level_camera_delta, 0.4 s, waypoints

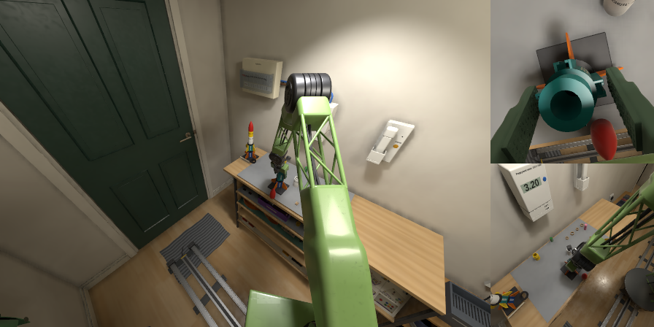R 251 795 852, 23 94 25, 74 0 -67, 66. Base. Camera 931, 0 63 78, 100 0 0

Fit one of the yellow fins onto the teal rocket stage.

R502448499500500500500 B500500500
